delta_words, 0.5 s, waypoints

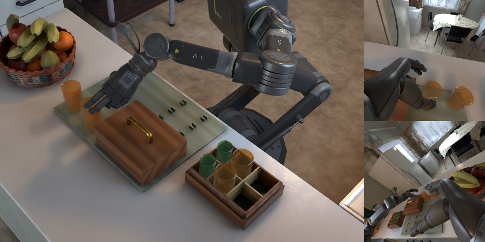R -205 737 1347, 55 19 -81, -83 2 -56, 96, tips 15 -12 123, 21 106 124, 4 106 125, -13 107 122, -28 104 102. L -216 902 924, -63 74 24, 35 -1 94, 75, tips 15 -2 125, 24 -92 126, 6 -91 125, -10 -40 66, -22 -39 60. Base. Camera 1039, 1 73 68, 100 -2 0

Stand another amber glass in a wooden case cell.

R right 0 tipaway 0 L left 24 down 14 away 11 cw 1 open 1t500501500i500500500m500500500r500500500l500501500 B500500500
